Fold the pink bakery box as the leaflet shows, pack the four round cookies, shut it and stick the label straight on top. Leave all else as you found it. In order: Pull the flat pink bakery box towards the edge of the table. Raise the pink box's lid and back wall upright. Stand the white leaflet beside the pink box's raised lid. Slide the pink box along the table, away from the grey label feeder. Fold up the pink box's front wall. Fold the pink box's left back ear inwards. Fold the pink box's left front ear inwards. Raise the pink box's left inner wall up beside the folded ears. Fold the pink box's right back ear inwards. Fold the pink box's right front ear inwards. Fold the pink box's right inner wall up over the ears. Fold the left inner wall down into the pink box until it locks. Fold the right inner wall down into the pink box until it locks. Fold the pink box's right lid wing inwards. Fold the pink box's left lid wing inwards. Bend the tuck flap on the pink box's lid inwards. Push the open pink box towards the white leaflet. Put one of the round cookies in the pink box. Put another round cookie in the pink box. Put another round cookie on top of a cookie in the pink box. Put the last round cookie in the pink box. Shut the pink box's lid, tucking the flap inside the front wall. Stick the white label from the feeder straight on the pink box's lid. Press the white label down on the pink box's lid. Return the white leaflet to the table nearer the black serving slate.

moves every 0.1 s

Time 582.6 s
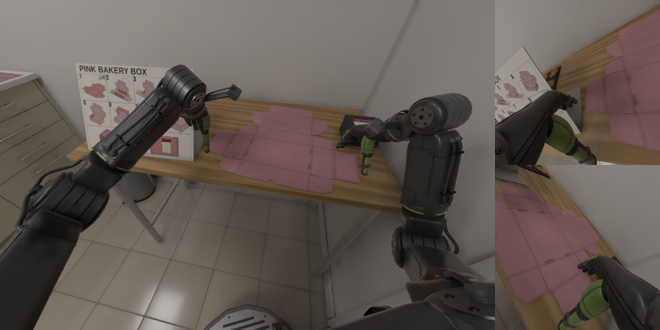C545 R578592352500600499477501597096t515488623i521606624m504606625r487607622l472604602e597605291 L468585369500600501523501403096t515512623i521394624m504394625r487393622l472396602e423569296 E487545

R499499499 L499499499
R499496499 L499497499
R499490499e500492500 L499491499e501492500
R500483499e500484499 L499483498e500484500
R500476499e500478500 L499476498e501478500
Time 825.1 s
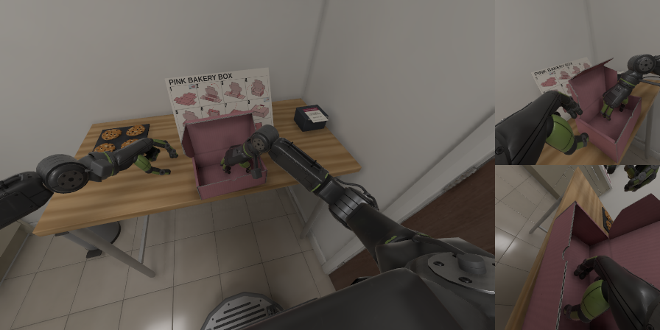C548 R492635367509596527401507510059t515510625i524583625m507584625r490541566l478539559e569605310 L444599345553581524482538409036t515479624i523428626m506427625r490460566l479461559e375564246 E483548

L497516527e510509521
L505511520
Ri501504501 L511505514
L514502510
Ri501505500 L515500507
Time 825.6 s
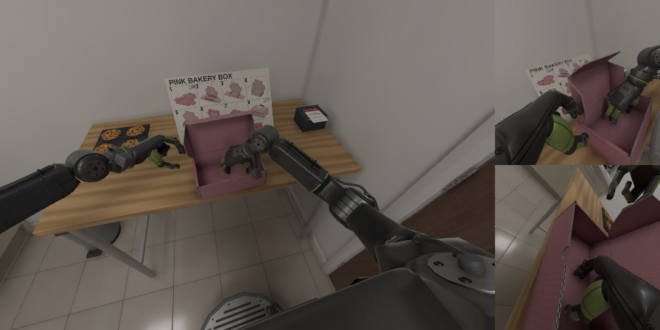C548 R492635367509596527401506510059t515510625i524583626m507584625r490541566l478539559e569606310 L448604354553581524482538409036t515479624i523428626m506427625r490460566l479461559e379567255 E483548

L515499506
L515499505
L514499504
Ri500505500 L511499503i501499500
L504499501
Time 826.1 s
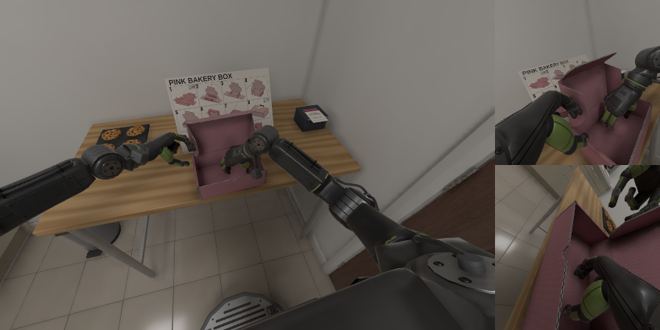C548 R492636367509596527401507510059t515510625i524584625m507584625r490541566l478539559e569606310 L454604357553581524482538409036t515479624i524428626m506427625r490460566l479461559e382567260 E483548

L497500498
L490500494
L486499490
L487498485
L492497479e490493483
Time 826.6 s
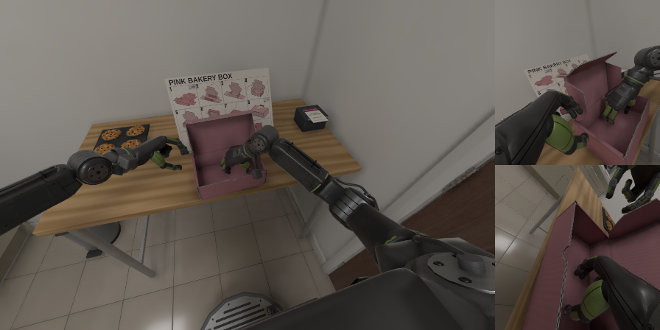C548 R492636367509596527401507510059t515510625i523584625m507584625r490541566l478539559e569606310 L449604352553581524482538409037t515479624i524427626m506427625r490460566l479461559e379567255 E483548

Ri501505501 L496496473
L499496472
L500498481
hold
hold
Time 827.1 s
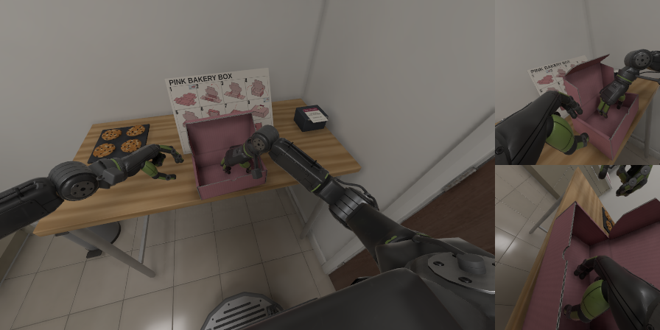C548 R492635367509596527401507510059t515510625i523584626m507584625r490541566l478539559e569606310 L447602343553581524482539410037t515479624i524427626m506427625r490460566l479461559e375564247 E483548

hold
Ri501505500
R503502499t500505500i501497500m500494500 L502499500500501501500
R505484495499500498500t500511500i500489500m500488500 L504500500502505506500
R507462491499500499500t500511500i500489500 L507501499505509511500
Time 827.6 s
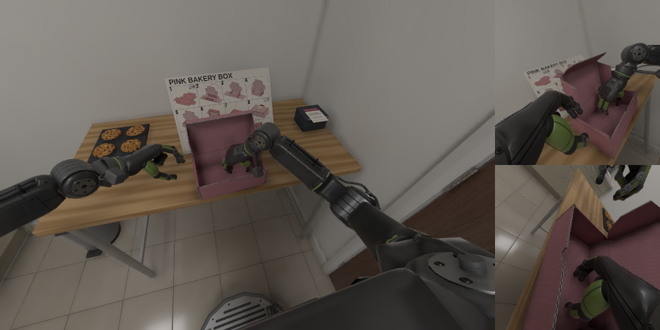C548 R494631365510596526401508510045t515516625i524577626m507576625r490541566l478539559e570605310 L449603342549584523475539411037t515479624i524427626m506427625r490460566l479461559e376564247 E483548

R511448489497502502500t500504500i499494500m500495500 L509501498507511513500
R515450486494505504500t500503500i500496500m500498500 L510501498507512514500
R522457485493508506500t500502499i500497499m500498499r500500499e512493502 L509501498507511514500
R529464486492511507500t501508499i500494499m500495499r500500498l501500499 L509501499506511514500
R536473487492514507500t500503500i500498500m500499500r500499500l501500500 L509502499506511514500
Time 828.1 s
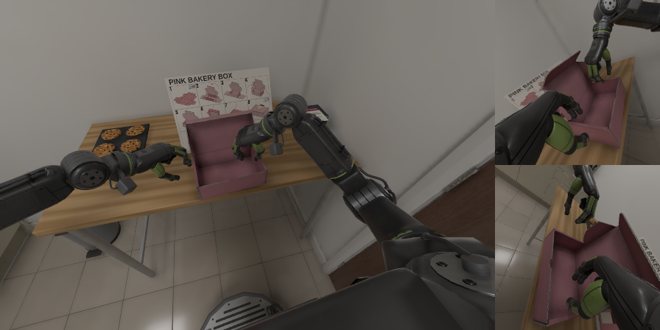C548 R505608358503599514403500524031t515524624i524570625m507570625r490541565l479539559e577600312 L452604342531592525447539425037t515479624i524427626m506427625r490460566l479461559e378562252 E483548

R540480488492515508500t500500501i500501500r500500501 L509502499507511514500
R540486488494515509500t500497500l500500501 L509503498507511513500
R539490489497514509500 L509502498506512513500
R535495490501514509500 L508502499506511514500
R531501491504514509500e527511463 L508503499506511514500
